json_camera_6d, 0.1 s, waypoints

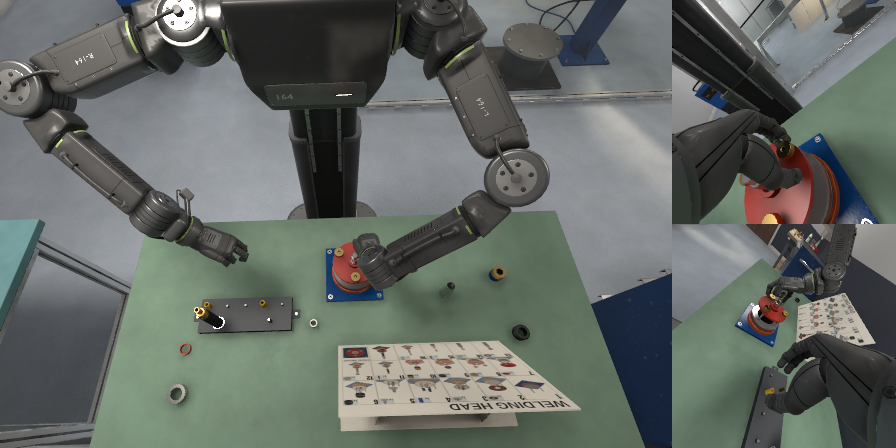R -246 70 795, 2 46 89, 97 20 -13, 37, tips 12 15 105, 20 64 105, 5 64 106, -9 34 55, -18 33 50. L 91 82 880, 2 45 89, 14 88 -45, 36, tips 13 -16 104, 20 -64 105, 5 -66 106, -8 -34 56, -18 -33 50. Base. Camera 936, -2 -46 -89
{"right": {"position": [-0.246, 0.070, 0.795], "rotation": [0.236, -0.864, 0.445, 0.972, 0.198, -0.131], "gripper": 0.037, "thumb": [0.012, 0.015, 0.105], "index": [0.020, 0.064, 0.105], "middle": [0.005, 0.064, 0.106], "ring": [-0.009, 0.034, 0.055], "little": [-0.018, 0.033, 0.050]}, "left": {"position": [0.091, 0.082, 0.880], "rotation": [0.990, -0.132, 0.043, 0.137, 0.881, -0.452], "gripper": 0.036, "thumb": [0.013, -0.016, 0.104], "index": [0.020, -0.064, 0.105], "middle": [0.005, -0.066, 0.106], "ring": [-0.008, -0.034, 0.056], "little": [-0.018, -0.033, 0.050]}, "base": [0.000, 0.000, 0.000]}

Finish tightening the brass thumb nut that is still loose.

{"right": {"position": [-0.246, 0.071, 0.795], "rotation": [0.241, -0.864, 0.441, 0.970, 0.201, -0.137], "gripper": 0.036, "thumb": [0.013, 0.014, 0.105], "index": [0.020, 0.064, 0.105], "middle": [0.005, 0.063, 0.105], "ring": [-0.009, 0.034, 0.055], "little": [-0.018, 0.033, 0.050]}, "left": {"position": [0.089, 0.087, 0.877], "rotation": [1.000, 0.000, -0.030, -0.014, 0.887, -0.462], "gripper": 0.022, "thumb": [0.013, -0.017, 0.104], "index": [0.019, -0.053, 0.103], "middle": [0.005, -0.052, 0.102], "ring": [-0.008, -0.033, 0.055], "little": [-0.018, -0.033, 0.050]}, "base": [0.000, 0.000, 0.000]}
